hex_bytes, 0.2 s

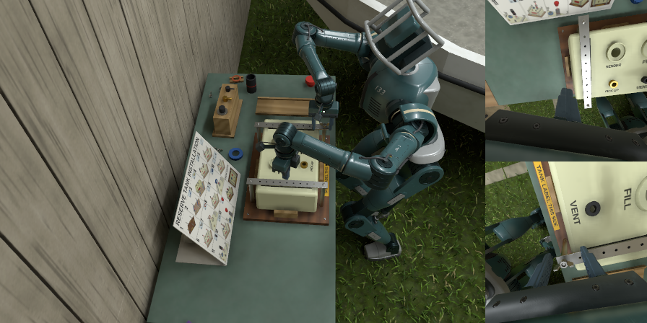R 211 1410 1298, 0 100 0, -99 0 14, 54. L 49 1302 981, 0 100 0, 47 0 88, 0. Base. Camera 1593, -6 78 63, 100 8 0

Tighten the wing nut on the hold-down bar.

7D893D8098037F9848835800800800800800800FFC800800800
